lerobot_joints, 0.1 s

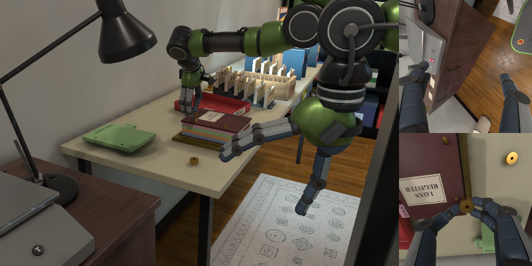R joints 19 0 84 -39 -88 -83, 402 -390 913, 0 0 -100, 39 92 0, 17, tips 0 -17 144, 12 20 147, -12 15 145. L joints -14 -49 136 1 -91 14, 232 219 1027, 59 -1 -81, -81 0 -59, 126, tips 0 75 145, 12 -74 147, -12 -74 147. Torso joints 838. Base. Camera 306 674 1286, 6 -92 -39, -100 -8 3
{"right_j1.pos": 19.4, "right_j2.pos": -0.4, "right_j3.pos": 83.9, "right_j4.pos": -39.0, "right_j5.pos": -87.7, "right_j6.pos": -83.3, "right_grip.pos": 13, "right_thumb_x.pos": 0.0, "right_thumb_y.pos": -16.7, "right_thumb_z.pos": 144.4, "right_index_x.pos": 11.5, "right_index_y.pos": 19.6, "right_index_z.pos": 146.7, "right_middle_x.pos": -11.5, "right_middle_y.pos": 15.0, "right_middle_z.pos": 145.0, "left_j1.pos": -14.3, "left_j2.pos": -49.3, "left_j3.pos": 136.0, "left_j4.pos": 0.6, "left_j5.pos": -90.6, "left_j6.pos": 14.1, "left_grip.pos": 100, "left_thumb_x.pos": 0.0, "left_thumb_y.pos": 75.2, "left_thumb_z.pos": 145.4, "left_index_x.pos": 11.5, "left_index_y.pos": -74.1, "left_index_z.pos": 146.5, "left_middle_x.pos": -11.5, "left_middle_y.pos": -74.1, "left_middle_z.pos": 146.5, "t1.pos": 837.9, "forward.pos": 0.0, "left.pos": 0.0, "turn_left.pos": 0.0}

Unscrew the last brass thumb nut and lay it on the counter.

{"right_j1.pos": 11.5, "right_j2.pos": 2.1, "right_j3.pos": 79.2, "right_j4.pos": -37.9, "right_j5.pos": -91.0, "right_j6.pos": -76.0, "right_grip.pos": 2, "right_thumb_x.pos": 0.0, "right_thumb_y.pos": -8.4, "right_thumb_z.pos": 140.7, "right_index_x.pos": 11.5, "right_index_y.pos": 8.6, "right_index_z.pos": 143.6, "right_middle_x.pos": -11.5, "right_middle_y.pos": 10.3, "right_middle_z.pos": 143.4, "left_j1.pos": -14.3, "left_j2.pos": -49.3, "left_j3.pos": 136.0, "left_j4.pos": 0.6, "left_j5.pos": -90.6, "left_j6.pos": 14.1, "left_grip.pos": 100, "left_thumb_x.pos": 0.0, "left_thumb_y.pos": 75.2, "left_thumb_z.pos": 145.4, "left_index_x.pos": 11.5, "left_index_y.pos": -74.1, "left_index_z.pos": 146.5, "left_middle_x.pos": -11.5, "left_middle_y.pos": -74.1, "left_middle_z.pos": 146.5, "t1.pos": 837.8, "forward.pos": -0.2, "left.pos": 0.0, "turn_left.pos": 0.0}
